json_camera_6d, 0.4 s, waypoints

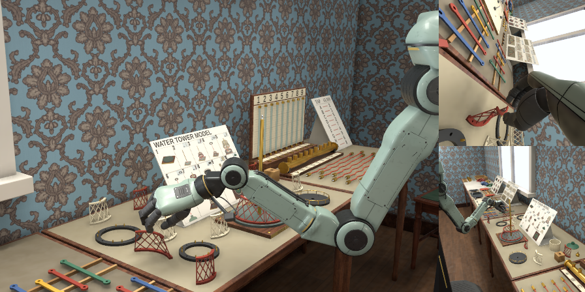R -167 214 1258, -46 61 64, -85 -9 -52, 24, tips 19 35 149, 31 77 150, 8 78 150, -14 48 80. Base. Camera 1348, 1 -98 -22
{"arm": {"position": [-0.167, 0.214, 1.258], "rotation": [0.258, 0.783, -0.566, -0.850, -0.094, -0.518], "gripper": 0.024, "thumb": [0.019, 0.035, 0.149], "index": [0.031, 0.077, 0.150], "middle": [0.008, 0.078, 0.150], "ring": [-0.014, 0.048, 0.080]}, "base": [0.000, 0.000, 0.000]}

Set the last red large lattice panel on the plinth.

{"arm": {"position": [-0.173, 0.204, 1.264], "rotation": [-0.062, 0.659, -0.749, -0.958, -0.249, -0.140], "gripper": 0.024, "thumb": [0.019, 0.034, 0.149], "index": [0.031, 0.078, 0.150], "middle": [0.008, 0.078, 0.150], "ring": [-0.014, 0.048, 0.080]}, "base": [0.000, 0.000, 0.000]}
